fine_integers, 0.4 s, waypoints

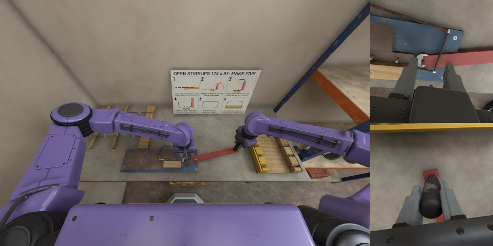R 402 -288 80, 2 -4 -100, -99 -16 -1, 30. L 356 -9 70, 0 -11 -99, 0 -99 11, 44. Base. Head 0 55. Camera 123 0 682, 57 0 -82, 0 -100 0
40167,-28774,7999,23778,-20232,587,2950,35626,-918,7015,30306,-68,-39,4370,0,0,0,-12,9595

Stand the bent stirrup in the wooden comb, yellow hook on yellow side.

33722,-29348,7994,22199,-22191,122,2670,35661,-2179,5809,31354,-77,-74,4370,0,0,-1,-14,9576
